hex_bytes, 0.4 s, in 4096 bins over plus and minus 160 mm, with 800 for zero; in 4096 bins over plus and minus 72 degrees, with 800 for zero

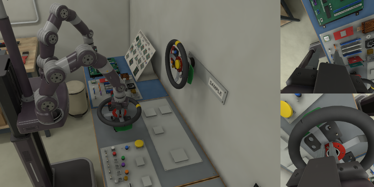R -100 985 1062, 1 100 1, -99 1 12, 15. L -349 888 1534, 1 100 0, 97 -1 -24, 46. Base. Camera 1951, 1 61 79, 100 -2 0

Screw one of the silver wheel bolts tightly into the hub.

8037F880A7FE802246D79800800800800800800820800800800
